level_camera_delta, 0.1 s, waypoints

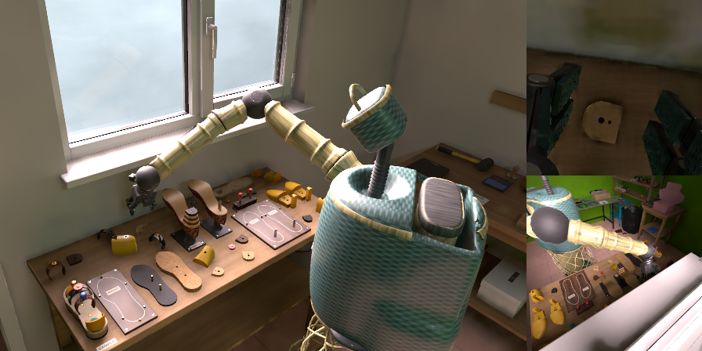R -415 1035 1458, -28 85 45, 84 -1 54, 67. Base. Camera 1151, 4 51 86, 100 -7 0

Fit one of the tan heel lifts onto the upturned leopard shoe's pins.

R500507499500500501500 B500500501
